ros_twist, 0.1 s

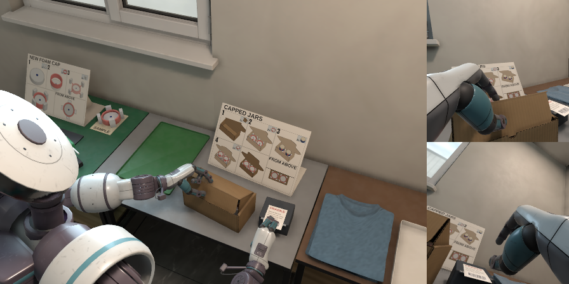R 645 -226 157, 86 27 -44, 47 -3 88, 15, tips 22 33 154, 23 83 154, 9 55 93. L 638 66 175, 47 -53 -70, -86 -8 -51, 19, tips 21 -31 153, 22 -87 155, 9 -54 93. Base. Camera -129 -640 1376, 56 48 -68, 63 -77 -2

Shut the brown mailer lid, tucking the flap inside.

right_twist: {linear: {x: 0.000, y: 0.000, z: 0.000}, angular: {x: 0.00, y: 0.00, z: 0.00}}
right_gripper: {position: 0.015}
right_thumb: {thumb_x: 0.000, thumb_y: 0.000, thumb_z: 0.000}
right_index: {index_x: 0.000, index_y: 0.000, index_z: 0.000}
right_middle: {middle_x: 0.000, middle_y: 0.000, middle_z: 0.000}
left_twist: {linear: {x: -0.020, y: 0.004, z: -0.002}, angular: {x: -0.01, y: 0.18, z: 0.05}}
left_gripper: {position: 0.017}
left_thumb: {thumb_x: 0.000, thumb_y: 0.000, thumb_z: 0.000}
left_index: {index_x: -0.001, index_y: 0.010, index_z: -0.005}
left_middle: {middle_x: 0.000, middle_y: 0.000, middle_z: 0.000}
cmd_vel: {linear: {x: 0.000, y: 0.000}, angular: {z: 0.00}}
